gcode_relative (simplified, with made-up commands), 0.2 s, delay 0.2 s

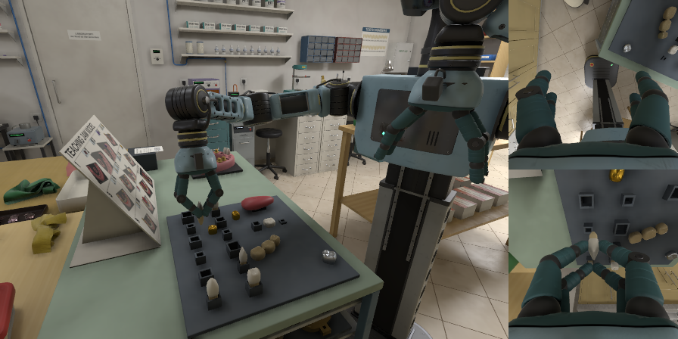R 615 -228 133, 10 22 -97, -93 37 -1, 10, tips 18 -12 131, 19 14 131, -19 6 129, -19 -8 129. L 398 107 280, 0 0 -100, 0 -100 0, 112, tips 19 66 131, 19 -66 131, -19 -66 131, -19 66 131. Base. Camera 868 197 418, -64 -67 -37, -72 69 0

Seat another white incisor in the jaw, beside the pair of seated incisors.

T1 G91 G1 X-33.1 Y-34.1 Z0.7 A0.1 B0.1 C-1.1 S0.0
T2 G91 G1 X0.0 Y-0.4 Z0.0
